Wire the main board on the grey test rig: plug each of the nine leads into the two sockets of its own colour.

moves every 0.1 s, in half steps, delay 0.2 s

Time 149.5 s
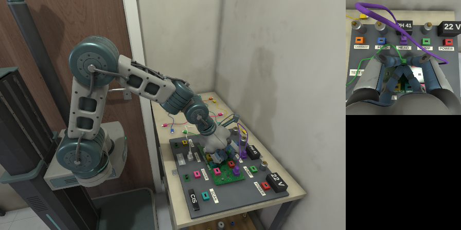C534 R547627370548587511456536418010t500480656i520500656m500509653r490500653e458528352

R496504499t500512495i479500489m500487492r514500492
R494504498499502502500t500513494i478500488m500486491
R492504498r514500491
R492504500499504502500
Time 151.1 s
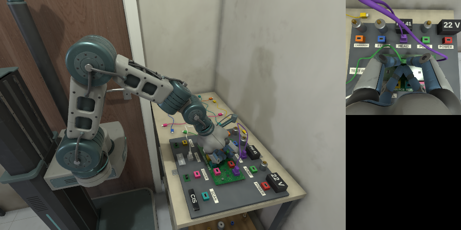C534 R546627370549586512457536417009t500481656i520500656m500509653r490500653e457527352

R495508503499510502500
R496508501499510502500
R496508499499502504500
R496508499501494504500
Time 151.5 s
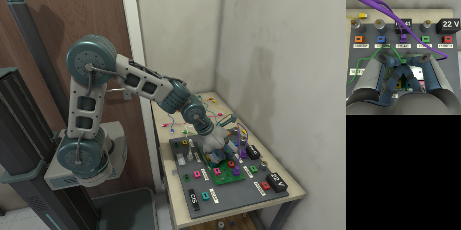C534 R546627370550586509453536419009t500481656i520500656m500509653r490500653e457527353

hold
R494508498
hold
hold
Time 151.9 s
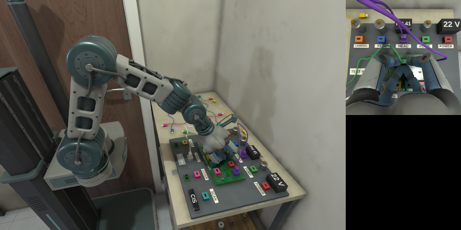C534 R546627370549587511454536418009t500481656i520500656m500509653r490500653e457527352

R495508496
R495510496499504502500
R496510501499516502500t500512494i477501487
R495508505499522504500
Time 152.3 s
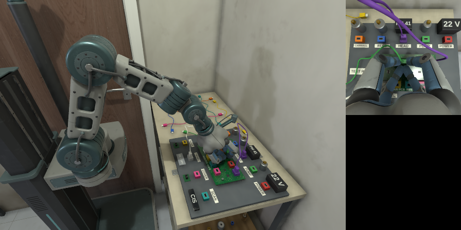C534 R546627370549586510454536419009t500481656i520500656m500509653r490500653e457527352

R495508505499506504500
R494508500499484504500
R495508495499472502500
R498508493499472502500
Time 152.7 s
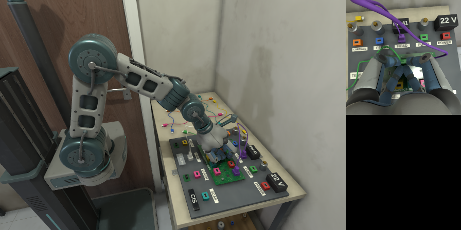C534 R545627370549587509453535419009t500481656i520500656m500509653r490500653e457527353

R497508497499492504500
R496508501501514504500
R495508503501516502500
R494508500499508502500
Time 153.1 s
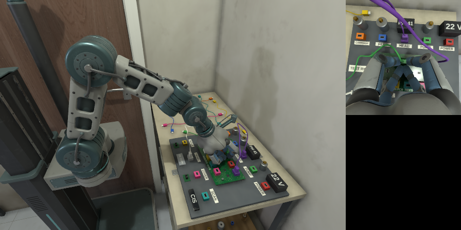C534 R546627370549587511456535417009t500481656i520500656m500509653r490500653e457527352

hold
R496508499
hold
Rt500516492i471501482m500481487r520500487
